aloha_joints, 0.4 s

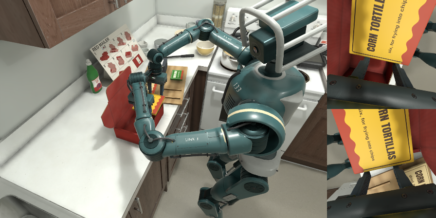R joints 108 21 -112 83 113 -73 -35, 512 -64 119, 0 10 -99, 100 2 0, 55. L joints 80 25 -71 86 81 -100 -31, 509 92 113, 1 -8 -100, -100 -2 -1, 55. Torso joints 444. Base. Camera 148 690 788, 29 -67 -69, -93 -37 -3
[1.392, 0.443, -1.242, 1.498, 1.422, -1.738, -0.540, 0.50, 1.890, 0.358, -1.958, 1.443, 1.968, -1.269, -0.614, 0.50, 0.444, 0.000, 0.000, 0.000]

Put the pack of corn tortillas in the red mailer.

[1.375, 0.568, -1.224, 1.488, 1.438, -1.726, -0.700, 0.50, 1.841, 0.166, -1.926, 1.268, 1.985, -1.266, -0.566, 0.50, 0.445, 0.000, 0.000, 0.000]
